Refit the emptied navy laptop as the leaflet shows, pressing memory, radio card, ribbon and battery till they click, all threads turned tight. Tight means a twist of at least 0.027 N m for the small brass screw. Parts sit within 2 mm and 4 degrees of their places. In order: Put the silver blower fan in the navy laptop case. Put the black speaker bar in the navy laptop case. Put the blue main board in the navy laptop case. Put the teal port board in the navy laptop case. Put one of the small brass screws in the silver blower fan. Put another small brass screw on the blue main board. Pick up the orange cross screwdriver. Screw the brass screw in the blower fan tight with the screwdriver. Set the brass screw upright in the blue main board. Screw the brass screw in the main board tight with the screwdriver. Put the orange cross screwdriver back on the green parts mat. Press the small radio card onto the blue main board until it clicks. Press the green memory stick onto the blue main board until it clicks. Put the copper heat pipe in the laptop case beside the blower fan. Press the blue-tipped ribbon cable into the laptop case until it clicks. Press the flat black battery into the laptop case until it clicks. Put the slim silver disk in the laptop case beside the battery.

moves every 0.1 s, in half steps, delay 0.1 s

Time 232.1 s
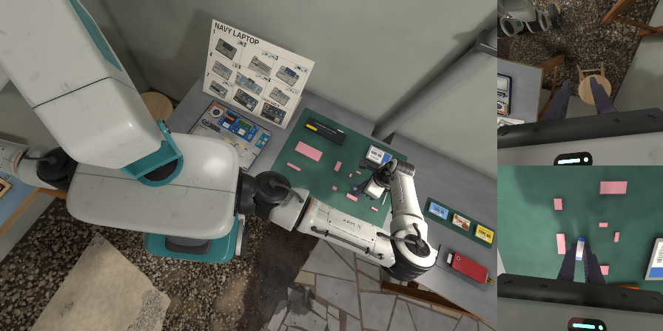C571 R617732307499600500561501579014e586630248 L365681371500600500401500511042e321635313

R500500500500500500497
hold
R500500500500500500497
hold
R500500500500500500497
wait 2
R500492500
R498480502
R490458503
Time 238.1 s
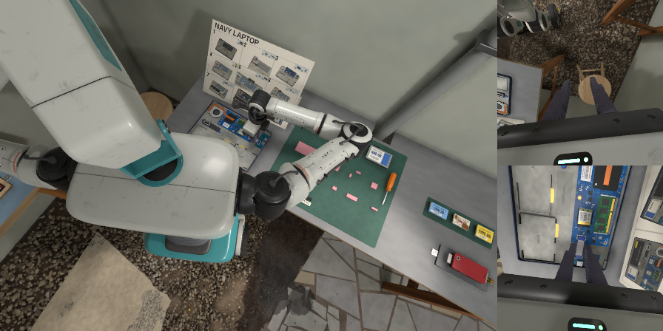C571 R512727361499600501553500585018e578651325 L365681371500600500401500511042e321635313

hold
hold
R500502500
R500506500
R498510500
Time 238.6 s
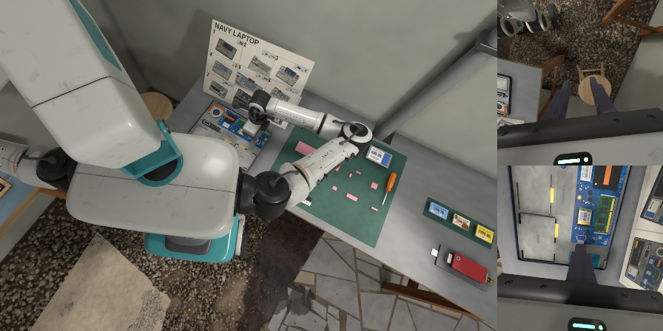C571 R512727361500600501553500585000e578651325 L365681371500600500401500511042e321635313

R498510500
R500508500
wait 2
R500508500
R500514500
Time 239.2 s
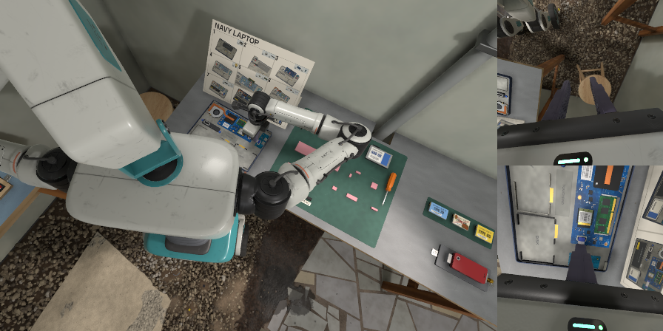C571 R512729361500600501553500585000e578651325 L365681370501600500401500511042e321635313

R500518500
R500522500
R500528500
R500532500
